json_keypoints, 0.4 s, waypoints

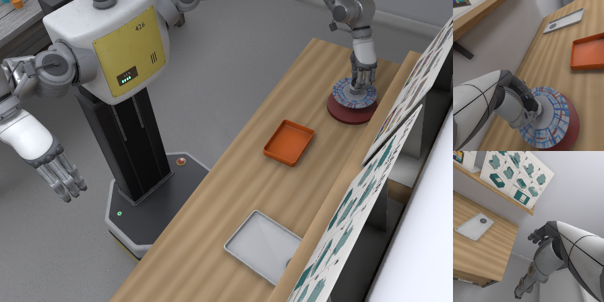R 442 -409 496, 0 0 -100, 100 0 0, 104, tips 9 -10 133, 25 112 135, 7 113 135, -11 113 131. L 574 544 127, -2 1 -100, -81 59 2, 26, tips 15 -31 134, 26 -73 135, 7 -74 136, -11 -68 131. Base. Camera 1070 -522 1187, -46 41 -78, 73 68 -7
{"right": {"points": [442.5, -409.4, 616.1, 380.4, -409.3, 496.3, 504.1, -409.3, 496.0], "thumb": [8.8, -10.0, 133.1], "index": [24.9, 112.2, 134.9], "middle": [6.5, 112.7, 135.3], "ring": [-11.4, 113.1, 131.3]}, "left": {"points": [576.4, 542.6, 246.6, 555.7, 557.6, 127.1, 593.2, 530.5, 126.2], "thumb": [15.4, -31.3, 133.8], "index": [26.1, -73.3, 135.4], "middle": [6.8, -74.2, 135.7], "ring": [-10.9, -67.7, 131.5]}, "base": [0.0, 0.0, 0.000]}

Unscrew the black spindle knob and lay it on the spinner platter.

{"right": {"points": [443.8, -409.0, 615.6, 381.7, -408.9, 495.7, 505.4, -408.9, 495.5]}, "left": {"points": [576.4, 542.3, 247.4, 559.7, 543.9, 127.5, 591.1, 541.9, 127.2], "thumb": [17.3, -56.4, 124.9], "index": [23.4, -56.7, 130.4], "middle": [5.9, -62.5, 131.6], "ring": [-10.9, -68.6, 131.5]}, "base": [0.0, 0.1, 0.000]}
